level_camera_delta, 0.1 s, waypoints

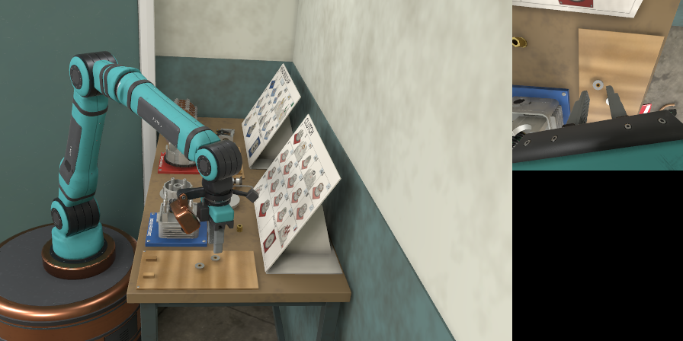R -52 727 1079, -1 100 0, 39 0 -92, 32. Camera 776, 3 44 90, 100 -7 0

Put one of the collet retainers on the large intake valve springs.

R500505500500500500500
